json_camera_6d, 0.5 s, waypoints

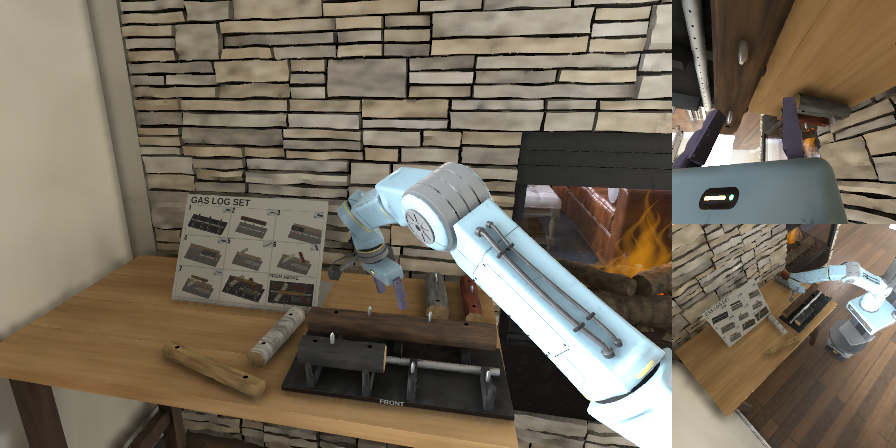R 104 145 1019, 27 86 44, -46 -28 84, 72. Base. Camera 615, -2 -94 -33
{"arm": {"position": [0.104, 0.145, 1.019], "rotation": [-0.846, 0.426, -0.320, -0.462, -0.284, 0.840], "gripper": 0.072}, "base": [0.000, 0.000, 0.000]}

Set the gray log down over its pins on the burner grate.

{"arm": {"position": [0.172, 0.138, 1.118], "rotation": [-0.484, 0.454, -0.748, -0.870, -0.154, 0.469], "gripper": 0.072}, "base": [0.000, 0.000, -0.001]}
